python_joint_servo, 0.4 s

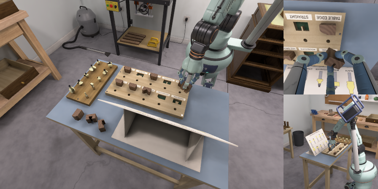R joints 17 9 123 9 28 -85, 395 -115 86, 18 -3 -98, 47 88 6, 24, tips 0 -18 146, 18 10 147, -19 10 146. Torso joints 215. Base. Camera 912 -146 612, -57 -23 -79, -36 93 -1
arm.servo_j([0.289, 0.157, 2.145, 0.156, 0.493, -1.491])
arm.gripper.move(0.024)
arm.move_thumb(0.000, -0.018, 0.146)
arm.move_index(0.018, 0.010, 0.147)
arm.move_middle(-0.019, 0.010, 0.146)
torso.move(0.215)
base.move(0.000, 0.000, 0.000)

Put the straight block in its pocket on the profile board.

arm.servo_j([0.562, 0.171, 2.190, 0.402, 0.495, -2.367])
arm.gripper.move(0.009)
arm.move_thumb(0.000, -0.015, 0.144)
arm.move_index(0.011, 0.008, 0.144)
arm.move_middle(-0.013, 0.008, 0.144)
